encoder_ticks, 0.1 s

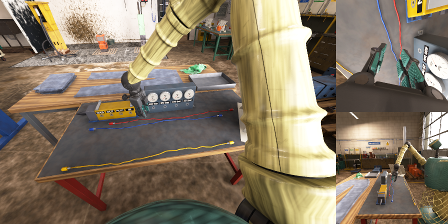R joints 142 9 29 111 -56 -45 11, 712 -81 138, 18 -15 -97, 75 -62 23, 39. Torso joints 563. Base. Head -20 41. Camera 130 -29 617, 71 -26 -65, -34 -94 0
3659,2153,2376,3308,1411,1541,2172,39,563,0,0,2048,1823,2509

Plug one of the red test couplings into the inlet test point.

3615,2132,2421,3262,1414,1531,2115,39,562,0,0,2048,1823,2510
